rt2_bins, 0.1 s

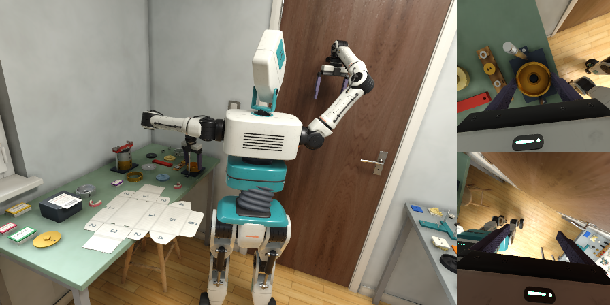R 332 -385 1358, 0 0 -100, 0 -100 0, 128. L 427 342 843, 15 -9 -98, -53 -85 0, 92. Base. Camera -1083 175 1566, 93 -3 -38, 0 -100 9

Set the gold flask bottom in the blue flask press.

0 128 128 128 128 128 128 0 128 128 126 128 128 128 88 128 128 128
